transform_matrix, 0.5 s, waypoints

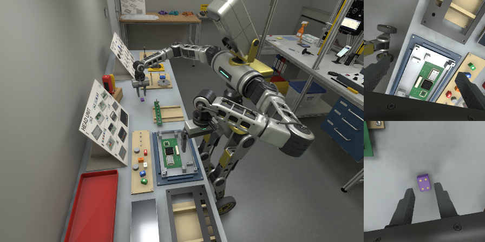R 457 -434 901, 0 0 -100, 100 3 0, 34. L 380 290 1093, 0 0 -100, 100 0 0, 110. Base. Camera 653 736 1645, -31 -70 -64, -93 37 5
right matrix: -0.032 0.999 -0.004 0.457 0.999 0.032 0.003 -0.434 0.003 -0.004 -1.000 0.901; gripper: 0.034
left matrix: 0.001 1.000 0.003 0.380 1.000 -0.001 0.002 0.290 0.002 0.003 -1.000 1.093; gripper: 0.110
base: 0.000 0.000 0.000

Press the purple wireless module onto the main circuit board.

right matrix: -0.026 1.000 -0.002 0.457 1.000 0.026 -0.002 -0.434 -0.002 -0.002 -1.000 0.869
base: -0.001 0.000 0.000
